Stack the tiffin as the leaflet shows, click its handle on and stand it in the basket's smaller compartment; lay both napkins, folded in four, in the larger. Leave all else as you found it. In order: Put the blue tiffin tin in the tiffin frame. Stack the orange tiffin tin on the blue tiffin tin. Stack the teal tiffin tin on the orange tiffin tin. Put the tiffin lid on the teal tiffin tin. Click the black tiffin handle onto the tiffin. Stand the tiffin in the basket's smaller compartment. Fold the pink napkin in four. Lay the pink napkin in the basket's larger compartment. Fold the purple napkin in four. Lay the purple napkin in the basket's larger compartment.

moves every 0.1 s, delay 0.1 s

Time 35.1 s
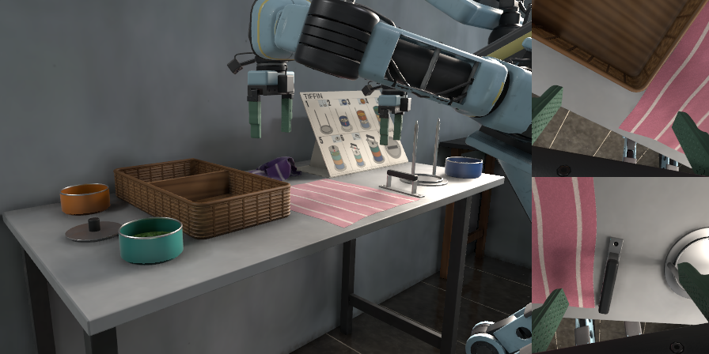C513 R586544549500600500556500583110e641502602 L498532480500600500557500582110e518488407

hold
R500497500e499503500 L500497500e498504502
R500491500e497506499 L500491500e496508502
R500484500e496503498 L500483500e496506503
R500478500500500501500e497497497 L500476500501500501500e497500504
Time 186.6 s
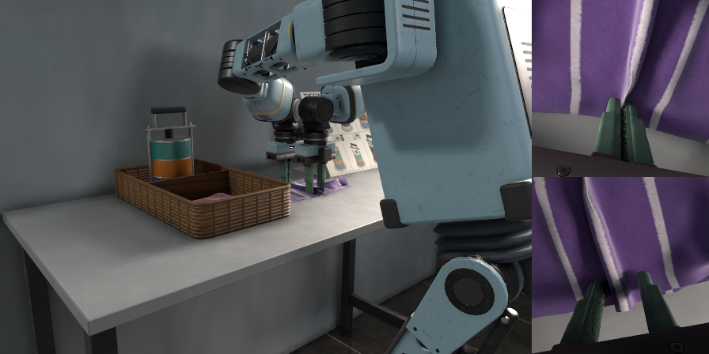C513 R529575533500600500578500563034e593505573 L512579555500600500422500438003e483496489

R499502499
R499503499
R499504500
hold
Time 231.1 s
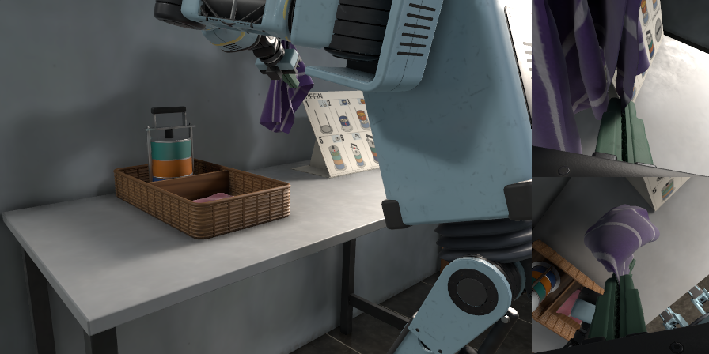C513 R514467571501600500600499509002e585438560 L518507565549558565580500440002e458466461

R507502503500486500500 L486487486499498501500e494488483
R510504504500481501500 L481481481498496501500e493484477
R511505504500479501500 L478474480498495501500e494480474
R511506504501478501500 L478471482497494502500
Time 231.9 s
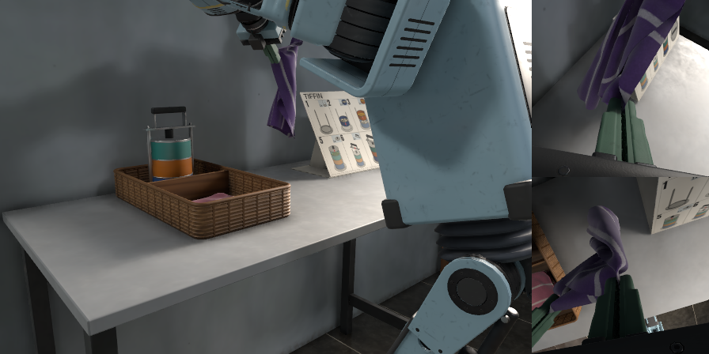C513 R521472573497600504583500556003e596441567 L503488553537564567588500452002e454452445

R503504499503490502500 L487477494493490503500e510475494
R502502498503492503500 L490480496493489503500e513474499
R502502498503492504500 L493483497492488502500e515475503
R503504498503492505500 L493485497491486502500
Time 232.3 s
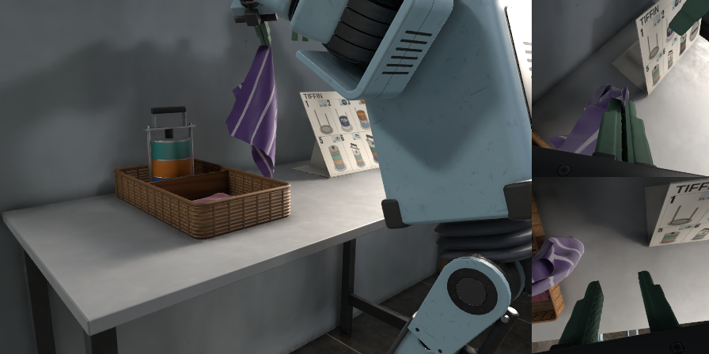C513 R523474572492599509571500571036e601442570 L497477550523573564594500467002e460439442

R505507498504491507500e520501507 L492487498489483501500
R506508497505490509500e526502508 L492487498488480500500
R508510496506488510500e528509511 L493489497487477499500
R509513496507487511500e531515513 L493491496487476499500
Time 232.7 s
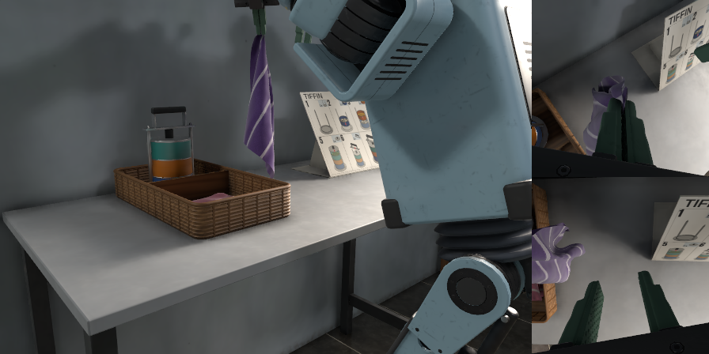C513 R525477571479597514560501580036e611444574 L493471549506583555600497493002e468430446

R509511496507487512500e532514511 L493490496487476499500
R509511495506487512500e531514509 L493490496486476499500
R507516493505488511500e528516508 L493492497487475498500
R503519490505489512500 L495492498489475497500e519496522
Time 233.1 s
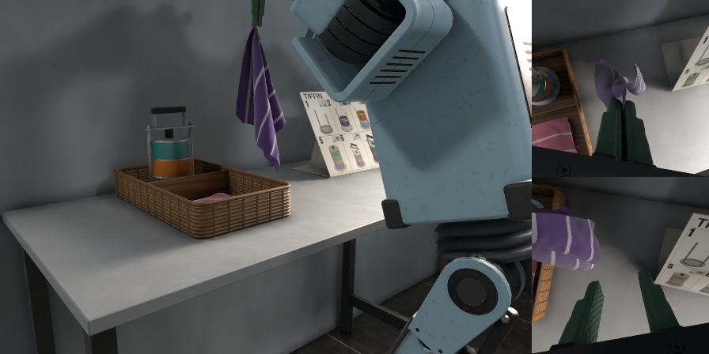C513 R528481569462591518545501589036e622449577 L490468548493592539597497525002e477424451

R498525484504490512500 L496495498490475495500e512504522
R494529479504491513500 L497496499492475494500e511505521
R492533476503491513500 L497498500493475493500e512504518
R491533475503491513500 L498497500494474493500
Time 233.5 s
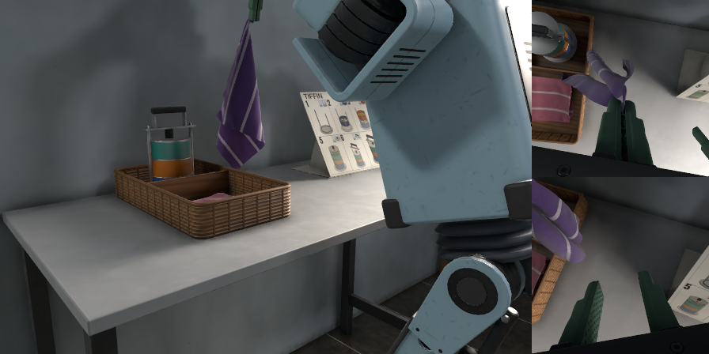C513 R528491563444581518531501595036e630457580 L489465547488597521580497559002e483424460

R491534475503492513500 L499497501494474493500
R491534474502492513500 L499498501494474492500
R492532476502492512500 L499498501494476492500
R493529478502492511500 L498498501495478494500
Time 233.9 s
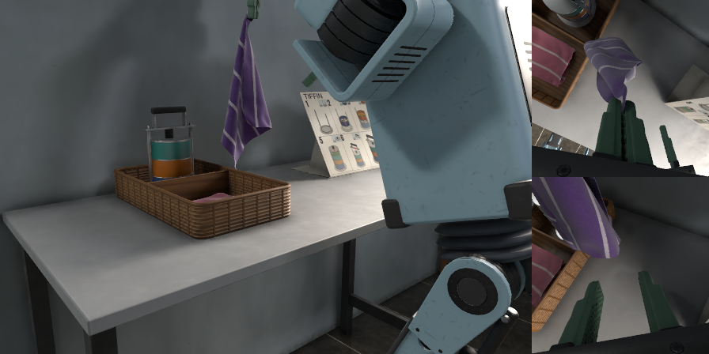C513 R524506552428568513519501598036e631468582 L488464547493599508552497586002e489426468

R495522482502494509500 L499498500496483496500e510504512
R497513489501496506500 L500499500497489497500
R499506494
hold
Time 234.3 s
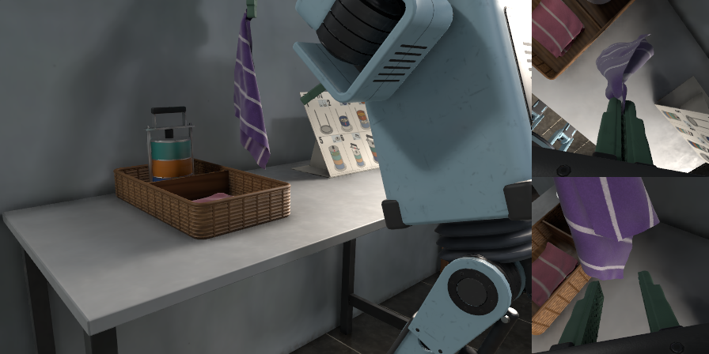C513 R521515545419558508510500599036e630479584 L488463547500600500528500596002e492429473

L500500500500499500500
hold
L500500500500500500500
hold
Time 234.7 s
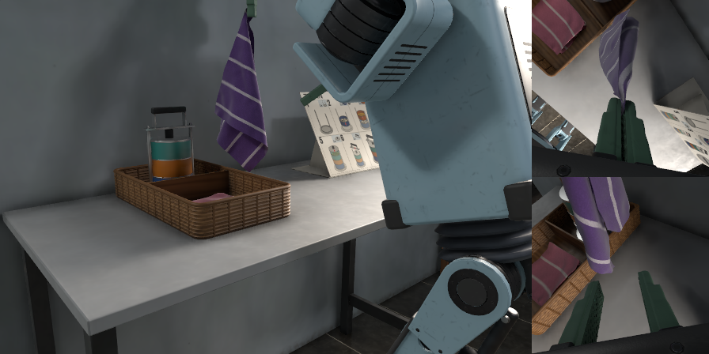C513 R521516544419558508510500600036e630479584 L488463547500600500526500597002e493429473

hold
hold
hold
hold
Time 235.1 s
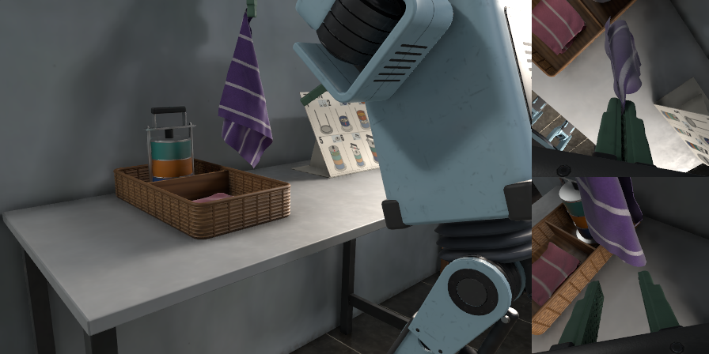C513 R521516544419558508510500600036e630479584 L488463547500600500527500596002e493429473

hold
hold
hold
hold
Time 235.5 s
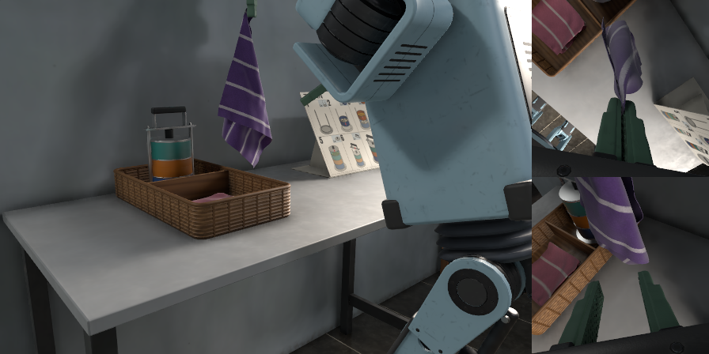C513 R521516545419558508510500600036e630479584 L488463547500600500527500596002e493429473

hold
hold
hold
hold
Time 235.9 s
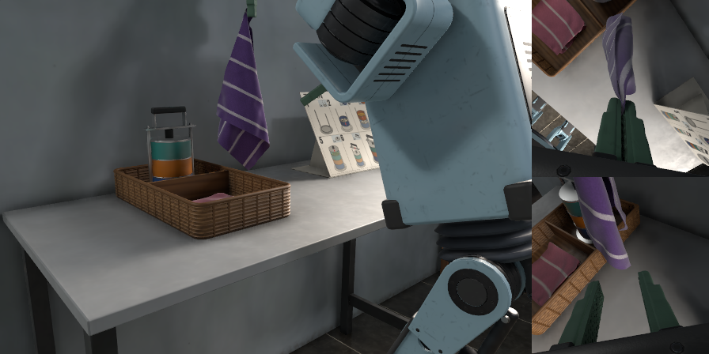C513 R521516545419558508510500600036e630479584 L488463547500600500527500596002e493429473

hold
hold
hold
hold
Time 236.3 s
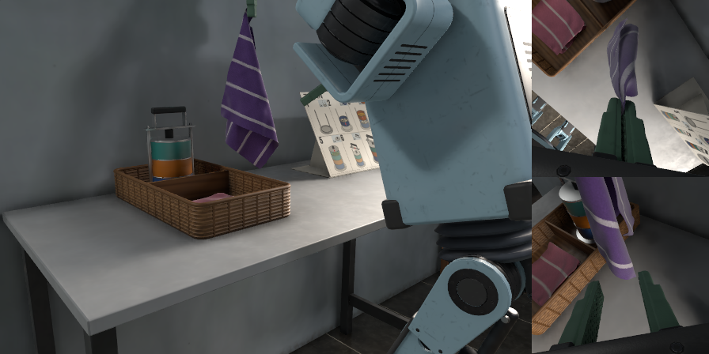C513 R521516545419558508510500600036e630479584 L488463547500600500527500596002e493429473

hold
hold
hold
hold
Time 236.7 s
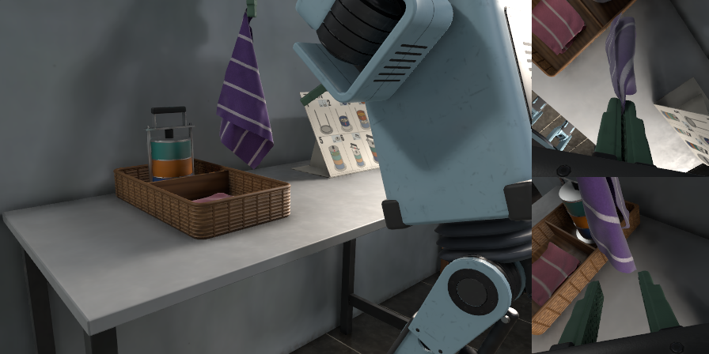C513 R521516544419558508510500600036e630479584 L488463547500600500527500596002e493429473

hold
hold
hold
hold
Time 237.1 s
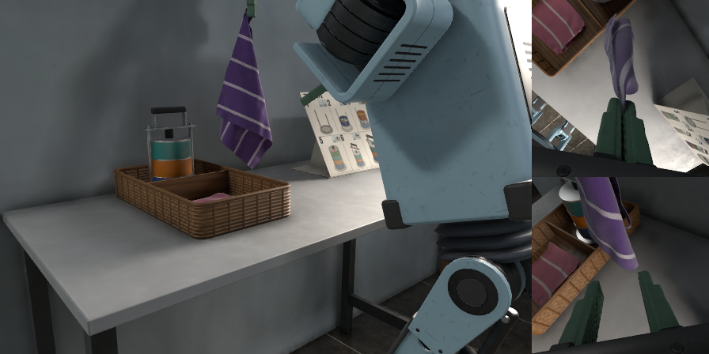C513 R521516544419558508510500600036e630479584 L488463547500600500527500596002e493429473

hold
hold
hold
hold
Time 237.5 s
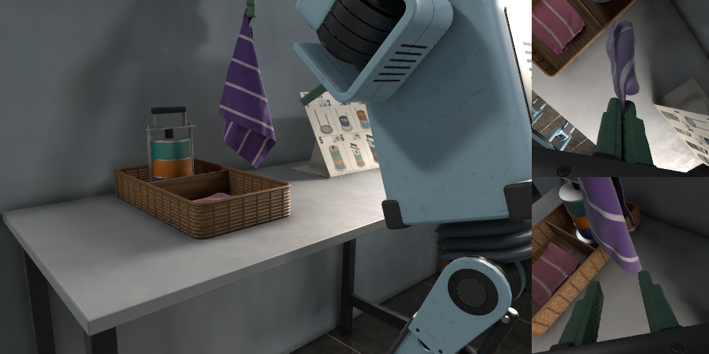C513 R521516544419558508510500600036e630479584 L488463547500600500527500596002e493429473

hold
hold
hold
hold
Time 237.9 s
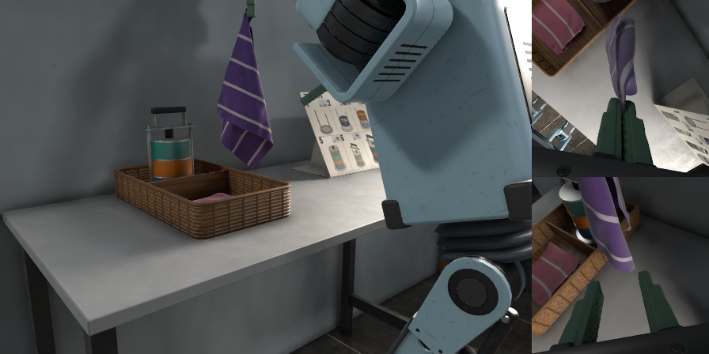C513 R521516544419558508510500600036e630479584 L488463547500600500527500596002e493429473

hold
hold
hold
hold
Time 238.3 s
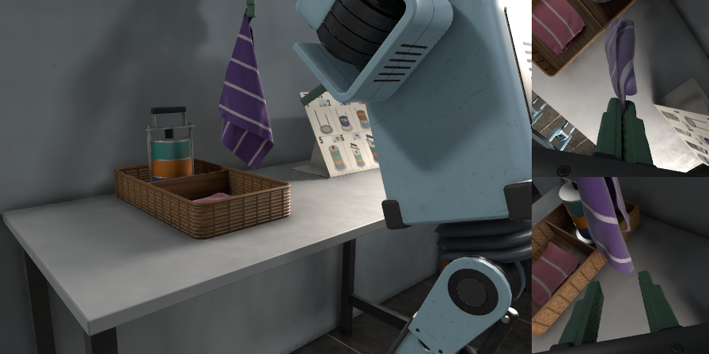C513 R521516544419558508510500600036e630479584 L488463547500600500527500596002e493429473

hold
hold
hold
hold
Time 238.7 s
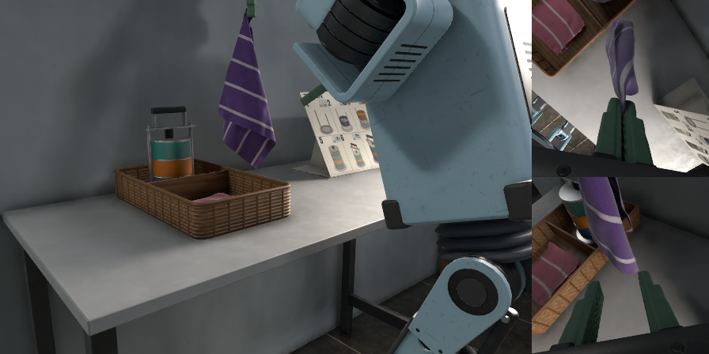C513 R521516544419558508510500600036e630479584 L488463547500600500527500596002e493429473

hold
hold
hold
hold
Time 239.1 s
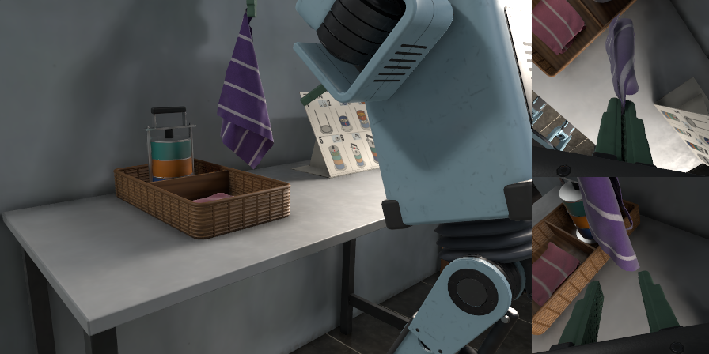C513 R521516544419558508510500600036e630479584 L488463547500600500527500596002e493429473

hold
hold
hold
hold
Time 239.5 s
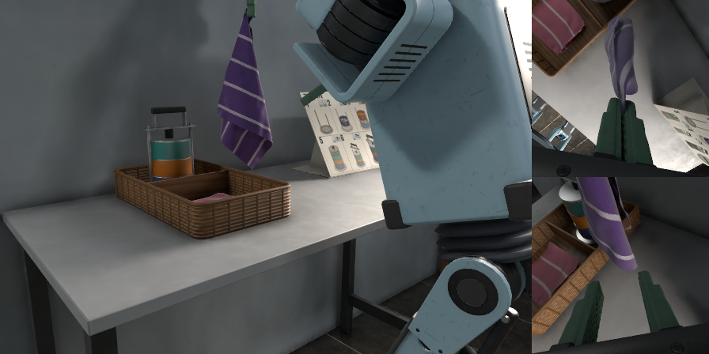C513 R521516544419558508510500600036e630479584 L488463547500600500527500596002e493429473

hold
hold
hold
hold
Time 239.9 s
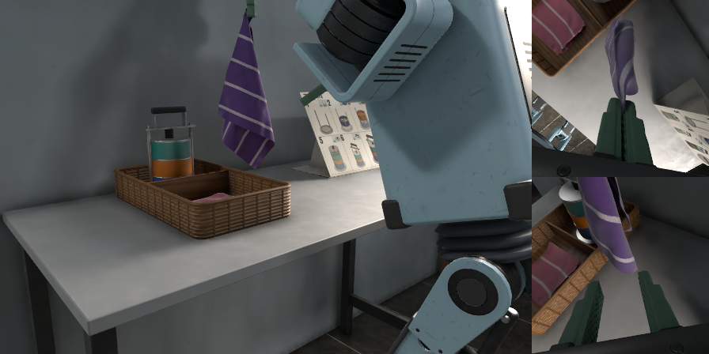C513 R521516544419558508510500600036e630479584 L488463547500600500527500596002e493429473

hold
hold
L500500500500502500500
L500500500500505500500
R500500501 L500500499500509500500
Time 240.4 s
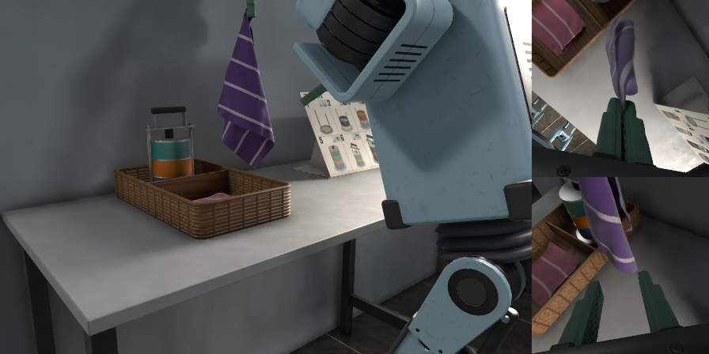C513 R521516544419558508510500600036e630479584 L488463547500600500530500595002e492429473

L501500498500513500500
R501500502500498500500 L501500497500520500500
R503500503500497500500 L501500497500526500500
R505501505500496500500 L501499497500531500500e496499497
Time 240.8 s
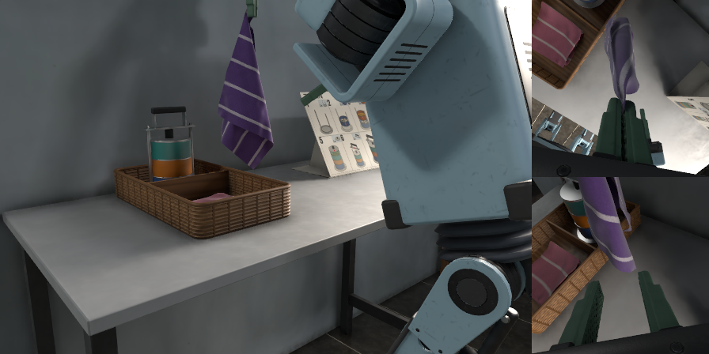C513 R522516545419558506508500600036e630479584 L488463546500600500551500586002e491429472

R506501506501494500500 L502499496500534500500
R507501507500493500500 L502499495500536500500
R508501506500492500500 L501501495499537500500e494502497
R508500507500492500500 L501500496499537500500e496502497
